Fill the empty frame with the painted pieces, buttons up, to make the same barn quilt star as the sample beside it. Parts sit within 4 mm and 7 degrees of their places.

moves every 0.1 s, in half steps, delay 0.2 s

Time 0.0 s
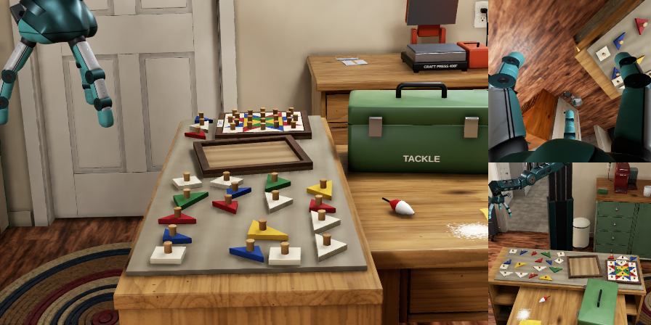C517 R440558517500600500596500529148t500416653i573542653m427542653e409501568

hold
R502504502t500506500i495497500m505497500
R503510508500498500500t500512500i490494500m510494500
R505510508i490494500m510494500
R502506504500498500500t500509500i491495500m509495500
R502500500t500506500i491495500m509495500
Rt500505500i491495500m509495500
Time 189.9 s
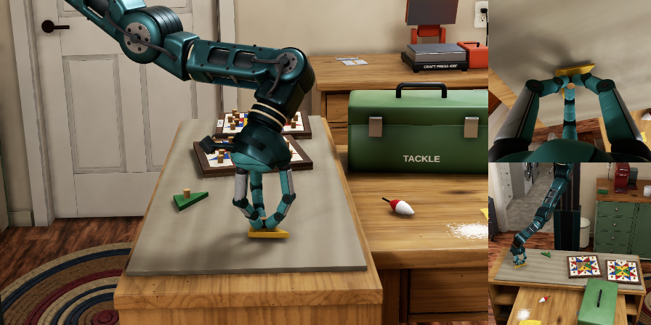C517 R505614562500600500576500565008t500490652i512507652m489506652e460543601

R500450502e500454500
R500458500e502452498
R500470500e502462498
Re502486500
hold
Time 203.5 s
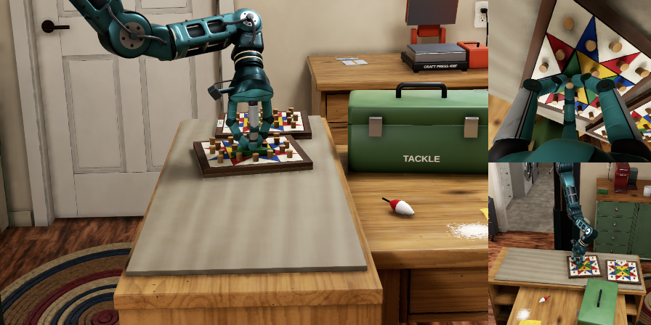C517 R502613665500600500488500599008t500488652i511506652m490506652e441551653

R500510500
R500508500
R500506500
hold
hold
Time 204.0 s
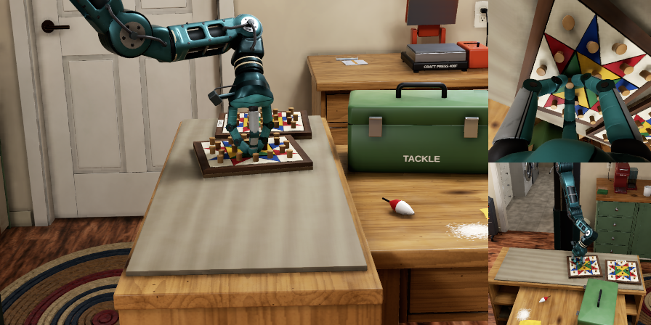C517 R502615665500600500488500599008t500488652i511506652m490506652e441551653

hold
Rt500503499i497498499m503498499
Rt500500501i499500500m501500500
Rt500499500i501500500m499500500
Rt500498500i501501500m499501500
Rt500499499
hold
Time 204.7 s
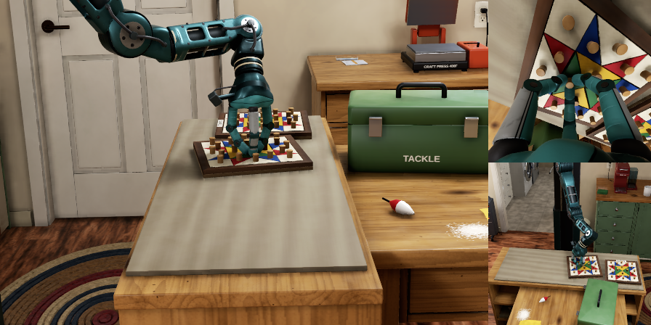C517 R502615665500600500488500599011t500487653i512507652m488507652e441551653

hold
R500498500t500496500i503502499m497502499
R500492500
R500480500m497502500
R500468498500498500500t500497501i503501501m497502501
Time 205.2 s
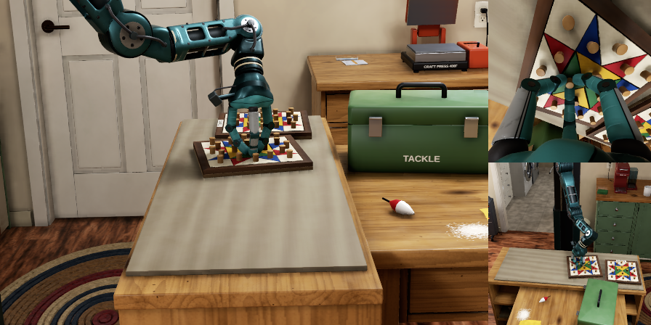C517 R502615665500600500488500599015t500484652i514508652m487507652e441551653

R494458498500492502500t500492500i507504501m493504501
R486458495500482500500t500487501i511507501m488507501
R480472494500474500500t500483500i515509500m485509500
R475486492500468500500t500486500i513508500m487508500
R471480492500466500500
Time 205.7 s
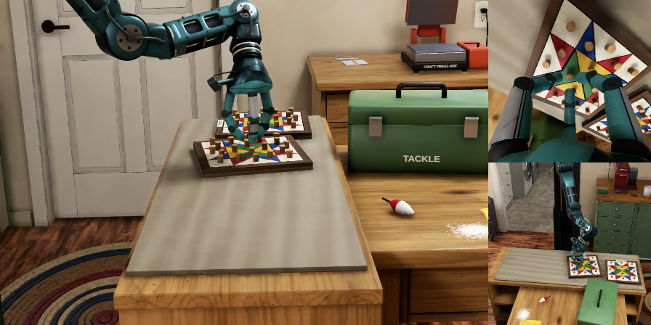C517 R500606665500600500479500598036t500473653i522513652m478513652e437554651

R469468490500464500500
R469460490500464500500m498501500
R467460487500464500500
R467460487500464500500
R467460487498464502500
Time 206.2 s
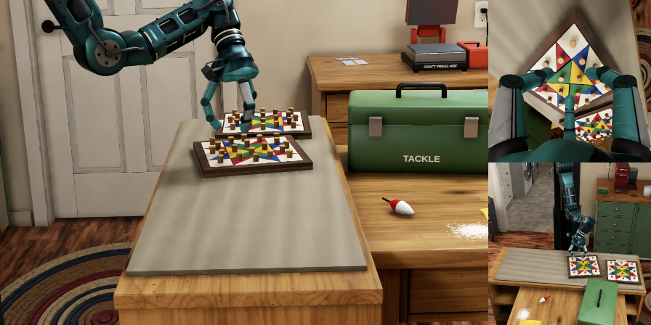C517 R492598662500600500449500586060t500462652i533519652m467519652e426560647

R467460489498464502500
R469460490500464500500
R469460490500464500500
R469460490500466502500
R471464490500466502500
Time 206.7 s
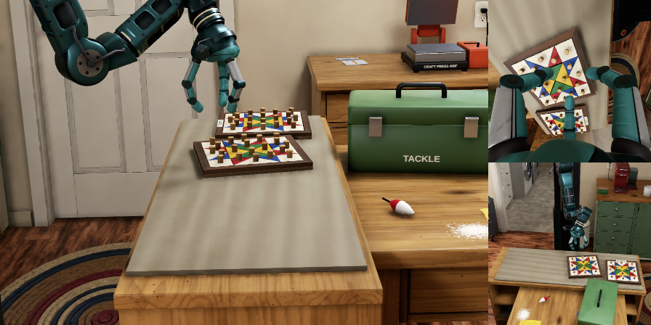C517 R483587659501600500423501564061t500462652i533519652m467519652e419563643

R475470492500468500500
R480478494500474500500
R486482495500480500500
R492490497
R496494500502496502500
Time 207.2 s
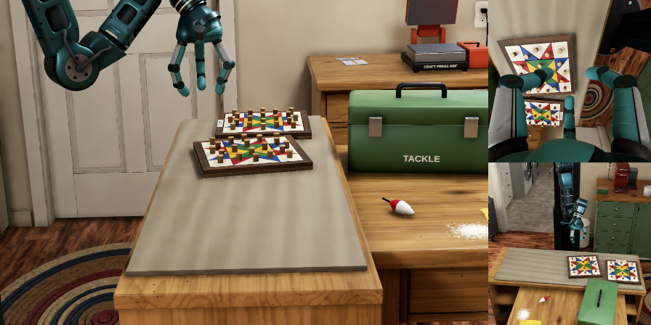C517 R477579657501600499408501540061t500462652i533519652m467519652e416564641

R498498500
R500498500500500500500
R500500500
hold
hold
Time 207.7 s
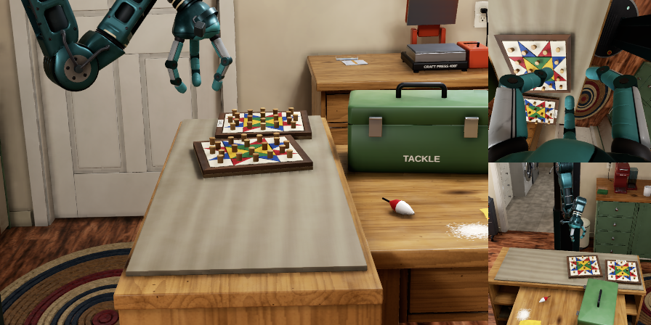C517 R476577657500600500407500537061t500462652i533519652m467519652e416564641

hold
hold
hold
hold
hold
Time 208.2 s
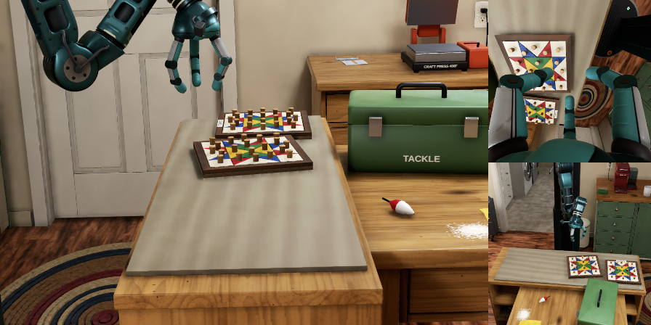C517 R476578657500600500407500537061t500462652i533519652m467519652e416564641

hold
hold
hold
hold
hold
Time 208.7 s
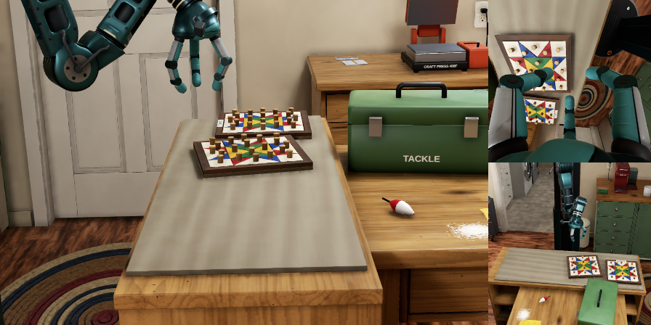C517 R476578657500600500407500537061t500462652i533519652m467519652e416564641

done
